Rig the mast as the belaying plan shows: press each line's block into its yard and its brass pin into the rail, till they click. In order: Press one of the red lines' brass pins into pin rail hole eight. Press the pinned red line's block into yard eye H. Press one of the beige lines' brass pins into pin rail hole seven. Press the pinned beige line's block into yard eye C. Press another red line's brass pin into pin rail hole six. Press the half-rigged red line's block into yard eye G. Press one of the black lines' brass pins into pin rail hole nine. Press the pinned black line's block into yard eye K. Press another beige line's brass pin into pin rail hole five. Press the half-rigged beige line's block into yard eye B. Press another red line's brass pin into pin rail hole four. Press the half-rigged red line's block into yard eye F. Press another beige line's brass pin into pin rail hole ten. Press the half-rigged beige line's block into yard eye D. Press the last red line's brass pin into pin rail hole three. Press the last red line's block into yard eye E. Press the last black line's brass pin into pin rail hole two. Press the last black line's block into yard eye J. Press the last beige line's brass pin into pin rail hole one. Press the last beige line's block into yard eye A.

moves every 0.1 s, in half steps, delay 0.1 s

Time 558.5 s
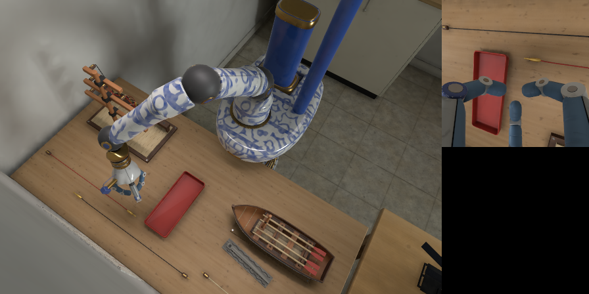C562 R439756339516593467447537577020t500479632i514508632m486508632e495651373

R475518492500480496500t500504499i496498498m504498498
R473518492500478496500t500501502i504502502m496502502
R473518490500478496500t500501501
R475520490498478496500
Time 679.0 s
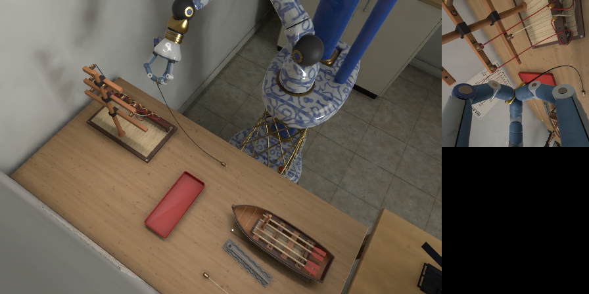C562 R457716425461570440592537484005t500489632i508505632m490507632e543653511

R494608502494530504500
R494606502492528507500
R492604501492526507500
R492592499494522504500e453496429
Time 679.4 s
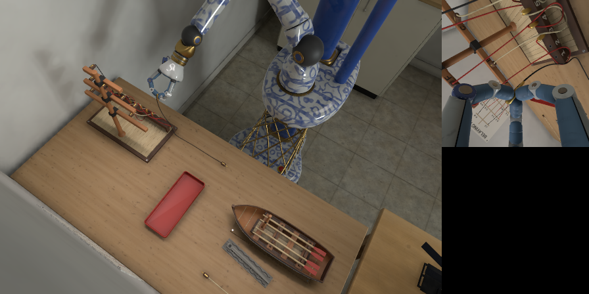C562 R454739426447565445585539464005t500489632i508505632m490507632e537650500

R492580497496518504500e452512441
R492562495498514502500e459518457
R491546489e468518466
R493528488500504500500
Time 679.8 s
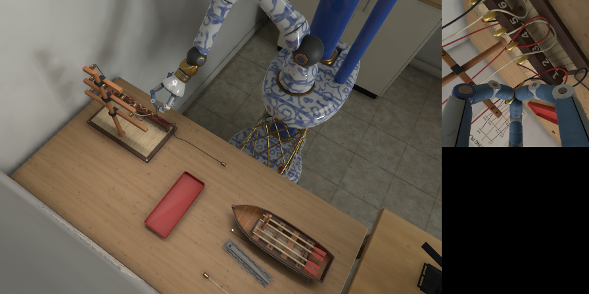C562 R452754425440562449579539453005t500489632i508505632m490507632e529654491

R495516492t500503498i499500500m504496496
hold
Rm505495495
hold
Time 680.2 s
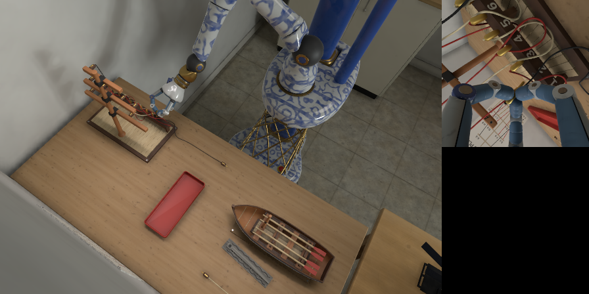C562 R451757424439561450579539453005t500489632i508505632m490507632e527655490

hold
hold
hold
R500504498502500496500t500504497i498499499m506494494
R500510498503500492500m507494494
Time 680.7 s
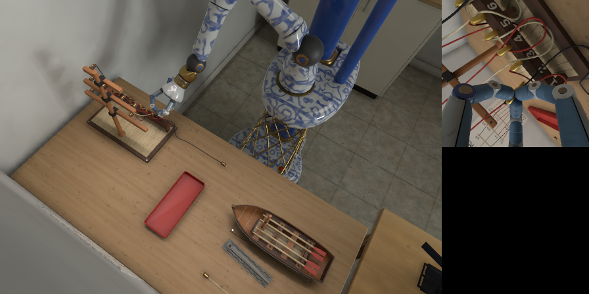C562 R451757424439562450579539453005t500489632i508505632m490507632e527655489

R500516498505500490500
R500518500507500487500
R500516500505500490500
R500514498
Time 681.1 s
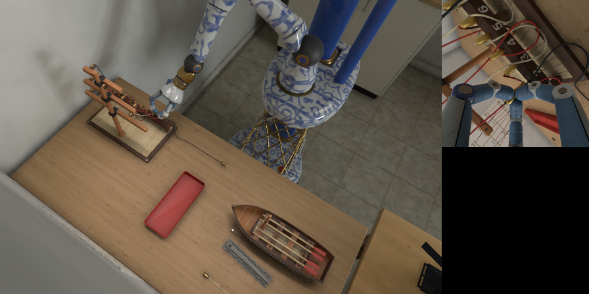C562 R451761424445568452582535454005t500489632i508505632m490507632e525655487

R500512500
R500512500
R500510500
R500510500
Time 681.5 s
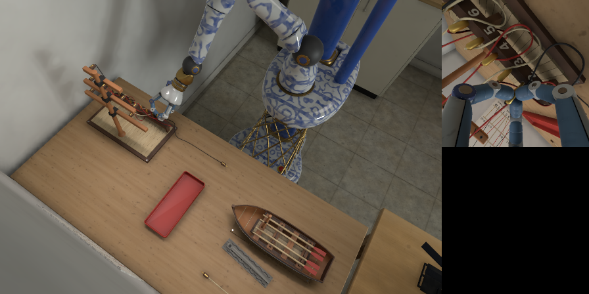C562 R452763424445569453582534454005t500489632i508504632m490506632e524657486

Rt500505497m508494493
Rt499506496i498498499m509494492
Rt499507496i497498499m510493491
Ri493496494m508495494
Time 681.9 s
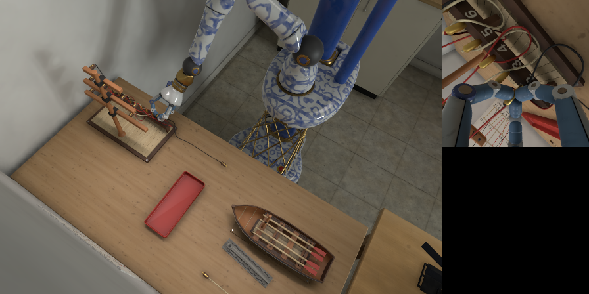C562 R452764424445569453582534454005t500489632i507504631m490506632e524657486

hold
Ri493496495
hold
R500502498502500498500t500510493i492495494m513492490
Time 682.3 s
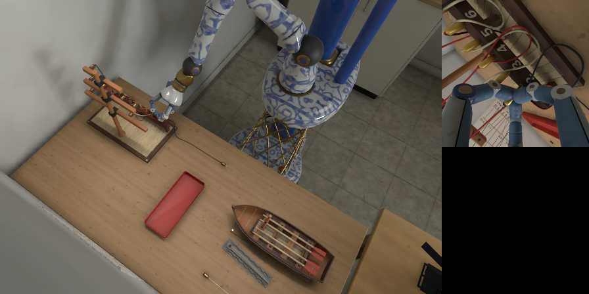C562 R451764424445569453582534454003t500489632i505503628m490506632e524657486

R500502496504500494500t500513491i489493491m516490486
R500504498502500498500i489493491m517490486
R502508504494500506500
Rt500514490i489494492
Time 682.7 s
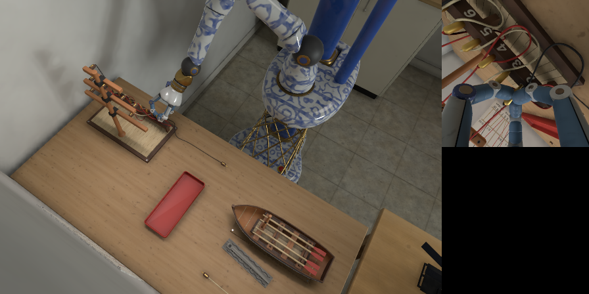C562 R451764423446571454583533455002t500489632i503502627m490506632e524657485

R502508500502500496500
R500506496506500494500
R500506498502500498500
R500508500
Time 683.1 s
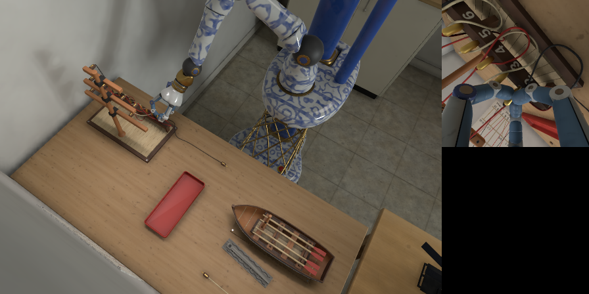C562 R452765424445570454582534454001t500489633i503502628m490506633e524657485

R500508500498500500500
hold
hold
R500504498t500513491i490494493m516490486
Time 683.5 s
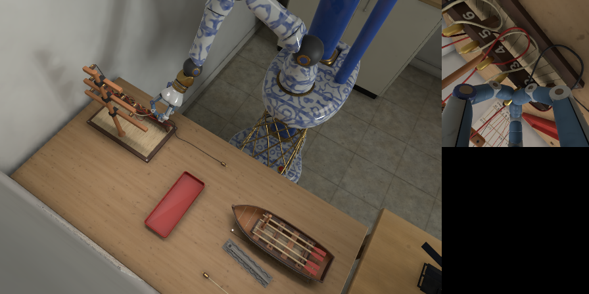C562 R452765424444569453582534454001t500489633i503502628m490506633e523658485

R500502498t500512491i492495494m515491487
R500502498500498498500t500508494i496497497m511493491
Rt500500497i505502502m502498496
Rt500494500i511506505m496502500
Rt500494500i511506504m495502500
Rt500493501m494502501
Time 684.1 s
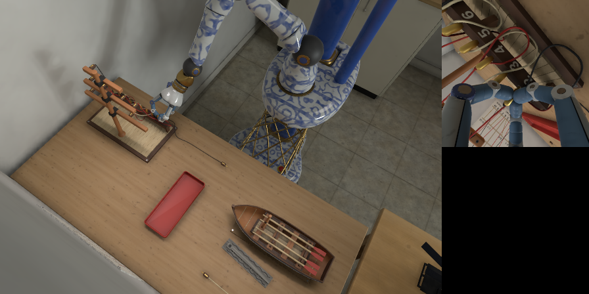C562 R452765424445569453582534454009t500487631i509505631m489507632e524658486

Rt500494502i504502501m497501500
hold
R498500500t500496503i502501502
R496494500t500496503
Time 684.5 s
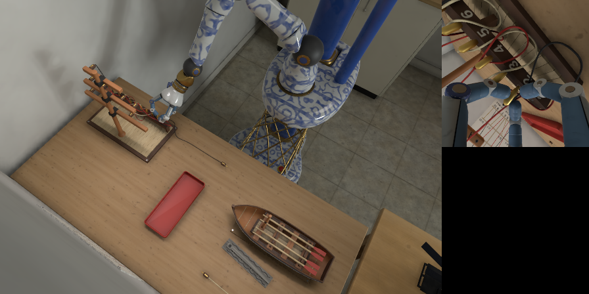C562 R452765424445569453582534454018t500483631i514508632m485509632e524658486

R496488500i502502502
R498478500502500498500t500497502
R500470498504500496500i500500499
R498468496511500485500t500502499i499499499
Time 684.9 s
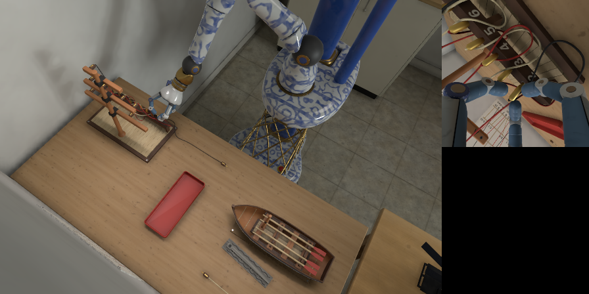C562 R452761424446570454583533455021t500480634i516509633m485509632e526654485

R496472496518500475500
R496476494528500464500t500503499
R495478492533502460500e494484432
R495480492537502455500e480506441
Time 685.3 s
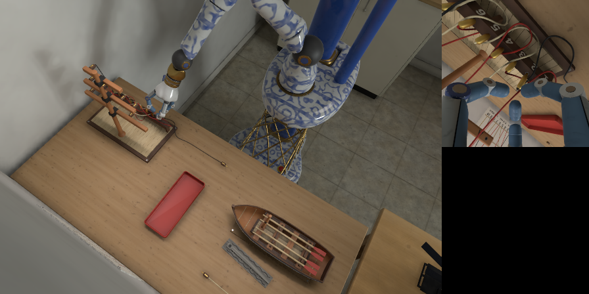C562 R451757423464588468589521459019t500483633i515508633m485509632e527649474

R494484494537502455500t500503500i498499500m502499500e467532454
R494490496535502458500t500505500i496498500m504498500e457552459
R496498496534502464500t500505500i496498500e453564461
R498504496524502472500t500505500i496497500m504498500
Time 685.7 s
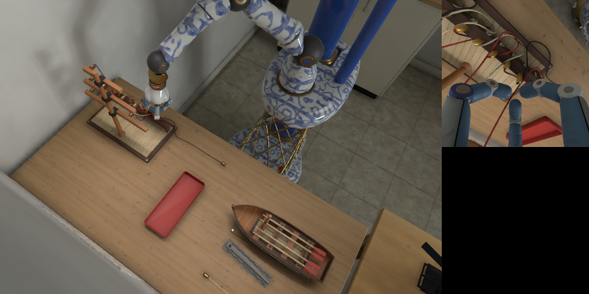C562 R451754423492599493592505461011t500487633i512507633m488507632e519658466

R498506498517502483500t500505500i496497500m504498500
R500504500509500491500t500505500i496497500m504498500e487524487
Rt500505500i495498500m504498500
Rt500504500i495498500m504497500
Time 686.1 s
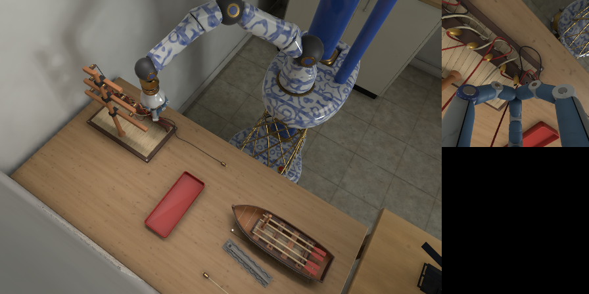C562 R451755423500600500592500460001t500493633i508504633m492505633e516664462

R500500500m504497500
R500502500t500503498i497498497m502498498
R500510502t500505497i495497496m504498497
R502518504500502500500
R502522504e493514511
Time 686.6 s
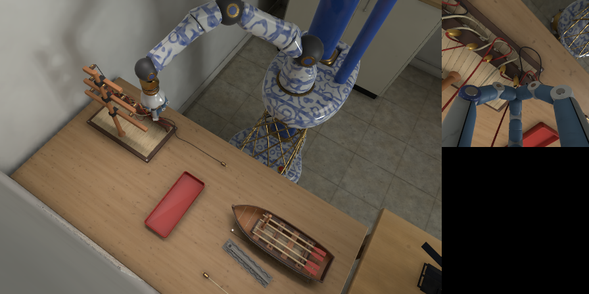C562 R451757423500600501592500460000t500494634i507505634m493505633e515664463

R500524502e491520515
R500526502i495496496e491520511
R500524500t500507495i491494493m508494494e493518509
R500530500t500515488i481488482m518489483e493522509
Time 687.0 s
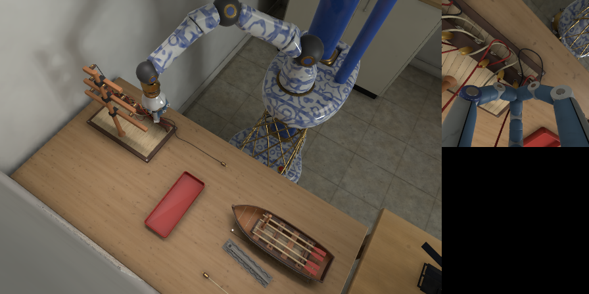C562 R451761424500600500592500460000t500495633i506505633m494505632e514668465

R498534500t500521481i474484470m525484472e491526509
R500530500t500521481i473483470m525484471e493522509
R502534500t500521482m525484472e492520507
Re494518504
